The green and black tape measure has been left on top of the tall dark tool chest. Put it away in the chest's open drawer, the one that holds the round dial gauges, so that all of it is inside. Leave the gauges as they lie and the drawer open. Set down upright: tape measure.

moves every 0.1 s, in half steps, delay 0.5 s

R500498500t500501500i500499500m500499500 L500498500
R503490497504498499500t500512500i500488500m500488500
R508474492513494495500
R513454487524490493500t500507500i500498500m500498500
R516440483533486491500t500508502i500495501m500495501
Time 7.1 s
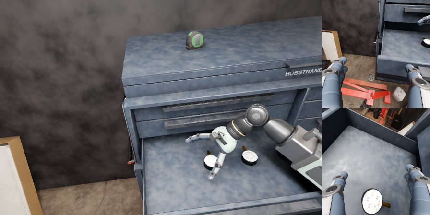C537 R524646368432573497462468587126t500425646i512574647m488574647e583611355 L476646307480550584597502522126t500575645i512426647m488426647e512622251

R518430484538484488500t500500499i500498499m500498499
R517424488538482486500t500500499i500497499m500497499
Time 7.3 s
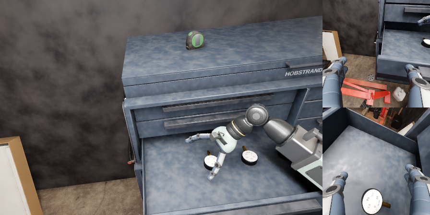C537 R524646368432573497462468587126t500426646i512573647m488573647e583611355 L476646307480550584597502522126t500575645i512426647m488426647e512622251

R515422495538482484500t500499500i500500499m500500499
R515422506538482484500t500517502i500487502m500487502
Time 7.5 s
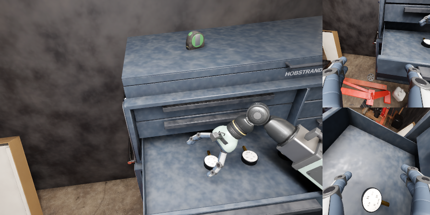C537 R525644368433574499460465585110t500436646i512563647m488563647e583610354 L476646307480550584597502522126t500575645i512426647m488426647e512622251

R512424511537482484500t500501500i500498500m500498500
R511430515534482485500t500509500i500492501m500492501
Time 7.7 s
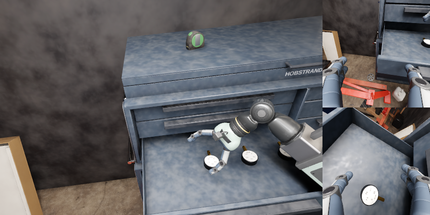C537 R526638366435576504456458579108t500438647i512563648m488563648e583605351 L476646307480550584597502522126t500575645i512426647m488426647e512622251

R509438514530484486500t500492498i500506499m500506499
R508448512525486489500
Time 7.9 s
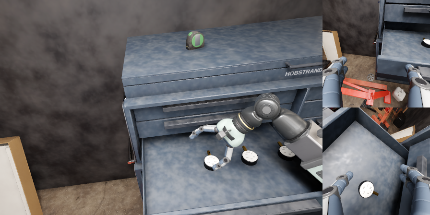C537 R528632365438578509450451571107t500437646i512561647m488561647e583600348 L476646307480550584598502522126t500575645i512426647m488426647e512622251

R506462510516490491500
hold
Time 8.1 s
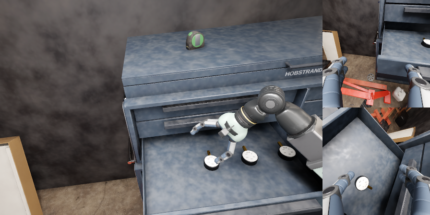C537 R529625366441579515444446562094t500445648i512556648m488556648e582593346 L476646307480550584598502522126t500575645i512426647m488426647e512622251

hold
Rt500499500
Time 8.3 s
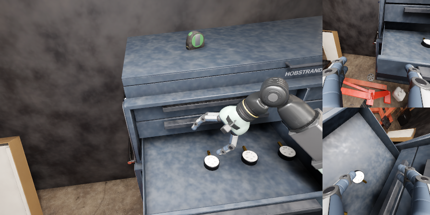C537 R530619367444580520438443554093t500445647i512555648m488555648e581587344 L476646307480550584598502522126t500575645i512426647m488426647e512622251

hold
hold
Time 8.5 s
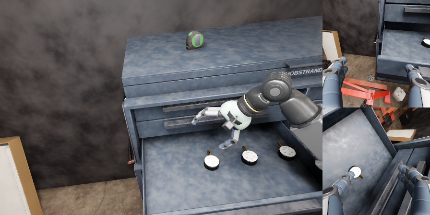C537 R531615368445580524434441547102t500440646i512559647m488559647e580583344 L476646307480550584598502522126t500575645i512426647m488426647e512622251

R500494502 L500496500
R500484502e500484500 L500484500e500486502
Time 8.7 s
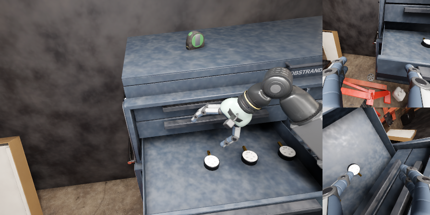C537 R531614369446581524432441544105t500439646i512560647m488560647e580581344 L476646307480550584598502522126t500575645i512426647m488426647e512622251

R500468500e500470498 L500470500e500470502
R502452500e500454498 L500452500e500454502
R502440500e500444498 L502440500e498442500
R500440500e500442500 L502438502e500442500
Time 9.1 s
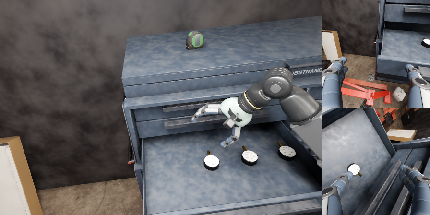C537 R531614369446581525432441544106t500438646i512560647m488560647e580581344 L476646307480550584598502522126t500575645i512426647m488426647e512622251

R500448502e498450500 L500446502e498448502
R500456500e500456498 L500454502e500454502
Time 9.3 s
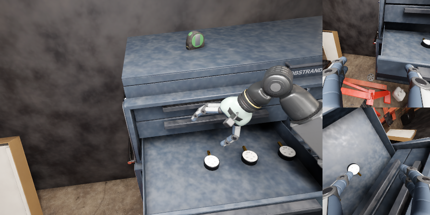C537 R531612369446581525432441545106t500438646i512560647m488560647e580580344 L476644307480550584598502522126t500575645i512426647m488426647e512622251

R500454502e502454500 L500454500e498454500
R500448500e500450498 L500448500e500448500
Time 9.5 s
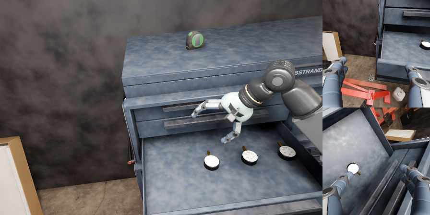C537 R531608369446581525432441545106t500438646i512560647m488560647e580576344 L476640307480550584597502522126t500575645i512426647m488426647e512618251

R500448500e500450498 L500450500e498450500
R500452500e500454500 L500452500e498454500
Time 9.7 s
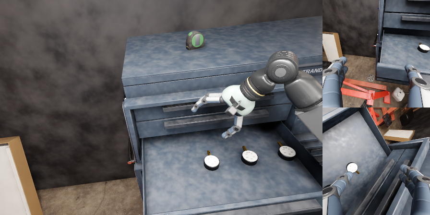C537 R531602369446581525432441545106t500438646i512560647m488560647e580569344 L476634307480550584598502522126t500575645i512426647m488426647e512611251

R500454500e500456500 L500454500e500454500
R500454502e502454500 L500452500e500452500
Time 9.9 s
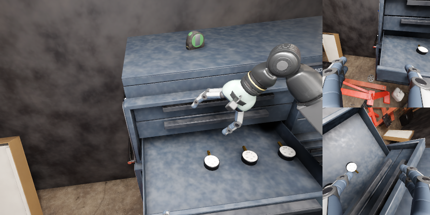C537 R531599369446581525432441545106t500438646i512560647m488560647e580567344 L476631307480550584598502522126t500575645i512426647m488426647e512609251

R500452502e502452500 L500452500e500452502
R502450502e500452500 L500452500e500452502
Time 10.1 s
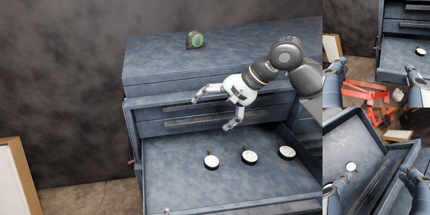C537 R531594369446581525432441545106t500438646i512560647m488560647e580563344 L476626307480550584598502522126t500575645i512426647m488426647e512605251

R502456500e501456496 L500458502e500456502
R502468500e502468498 L500468502e500466500
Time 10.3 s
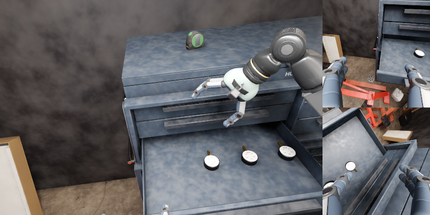C537 R531590369446581525432441545106t500438646i512560647m488560647e580559344 L476623307480550584598502522126t500575645i512426647m488426647e512601251

R500484500
L502494500
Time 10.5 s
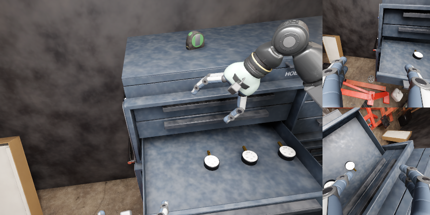C537 R531587369446581524432441545106t500438646i512560647m488560647e580555344 L476618307480550584598502522126t500575645i512426647m488426647e512597251

hold
hold
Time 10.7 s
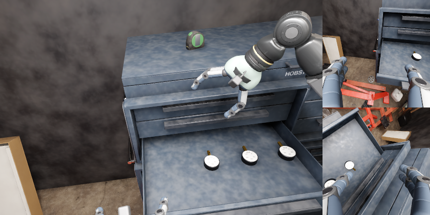C537 R531581369446581525432441545106t500438646i512560647m488560647e580549344 L476614307480550584597502522126t500575645i512426647m488426647e512591251

hold
hold
